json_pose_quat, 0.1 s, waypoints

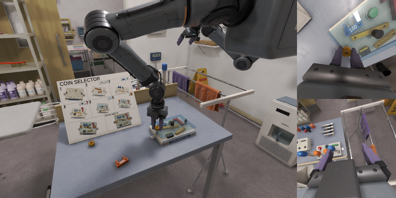R 608 -71 419, 70 0 -72, 0 -100 0, 94. L 218 339 61, 0 0 -100, -69 -72 0, 28. Base. Camera -359 627 547, 83 -35 -45, -39 -92 -2
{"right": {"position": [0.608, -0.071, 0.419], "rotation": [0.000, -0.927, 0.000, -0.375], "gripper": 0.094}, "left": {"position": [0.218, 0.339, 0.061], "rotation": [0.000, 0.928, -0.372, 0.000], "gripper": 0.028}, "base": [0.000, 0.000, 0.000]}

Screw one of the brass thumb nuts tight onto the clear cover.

{"right": {"position": [0.608, -0.071, 0.420]}, "left": {"position": [0.218, 0.338, 0.062], "rotation": [0.001, 0.679, -0.734, 0.000], "gripper": 0.000}, "base": [0.000, 0.000, 0.001]}
